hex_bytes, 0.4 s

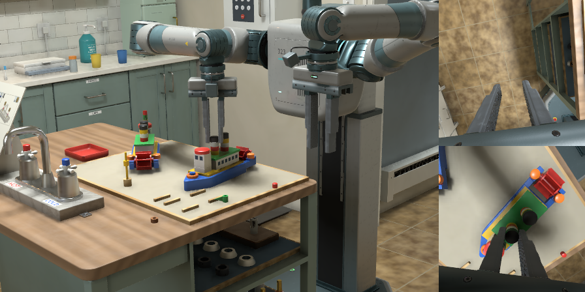R -28 482 1791, 0 100 -1, 100 0 -8, 24. L 209 401 1411, 0 100 0, -65 0 76, 40. Base. Camera 611, -1 27 96, 100 3 0

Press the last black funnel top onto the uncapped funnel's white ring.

80C7FA818800800800B2C800800800800800800B07800800800
